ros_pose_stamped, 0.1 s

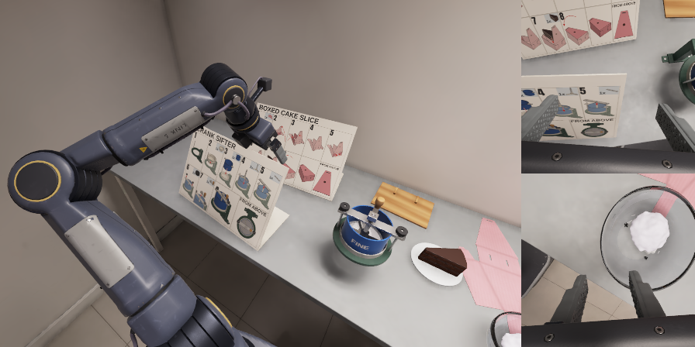R 411 -337 161, 20 -5 -98, 66 -73 17, 46. L 461 328 355, 49 -9 -87, -18 -98 0, 110. Base. Head 35 42. Camera 41 49 722, 61 43 -67, 57 -82 0
right_pose: {position: {x: 0.4108, y: -0.3368, z: 0.1607}, orientation: {x: 0.925, y: 0.365, z: 0.085, w: 0.060}}
right_gripper: {position: 0.0458}
left_pose: {position: {x: 0.4607, y: 0.3284, z: 0.3547}, orientation: {x: 0.962, y: -0.086, z: 0.257, w: 0.023}}
left_gripper: {position: 0.1100}
base: {forward: 0.0000, left: 0.0000, turn_left: 0.000}
head: {pan: 0.612, tilt: 0.732}

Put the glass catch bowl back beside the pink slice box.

right_pose: {position: {x: 0.4097, y: -0.3374, z: 0.1812}, orientation: {x: 0.948, y: 0.292, z: 0.110, w: 0.059}}
right_gripper: {position: 0.0498}
left_pose: {position: {x: 0.4607, y: 0.3286, z: 0.3547}, orientation: {x: 0.962, y: -0.086, z: 0.257, w: 0.023}}
